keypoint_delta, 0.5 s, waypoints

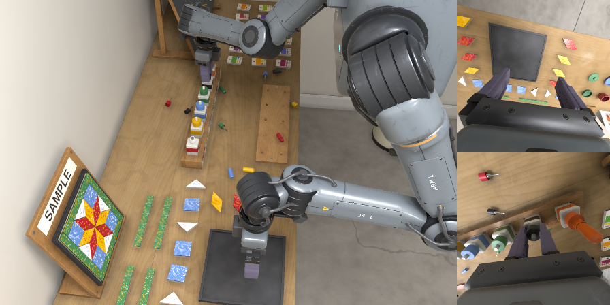R -72 1028 1291, -1 100 0, 27 0 96, 26. L 57 910 529, 0 100 0, -11 0 -99, 94. Base. Camera 1119, 0 74 67, 100 0 0

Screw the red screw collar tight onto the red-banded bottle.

R500499500505499480494499517 L500500500 B500500500
